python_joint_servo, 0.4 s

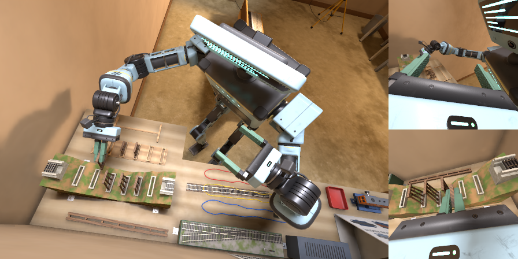R joints 103 34 -55 85 -111 56 2, 720 -134 156, 62 53 -57, 65 -76 -1, 7. L joints 87 40 -5 118 -60 71 -18, 421 163 392, 8 -99 -7, -99 -7 -8, 110. Torso joints 328. Base. Camera 694 196 837, -42 -25 -87, -72 68 15
right.servo_j([1.791, 0.593, -0.956, 1.479, -1.937, 0.979, 0.034])
right.gripper.move(0.007)
left.servo_j([1.520, 0.704, -0.085, 2.065, -1.051, 1.246, -0.315])
left.gripper.move(0.110)
torso.move(0.328)
base.move(0.000, 0.000, 0.000)

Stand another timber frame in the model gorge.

right.servo_j([1.850, 0.410, -0.968, 1.133, -1.897, 0.918, -0.155])
right.gripper.move(0.000)
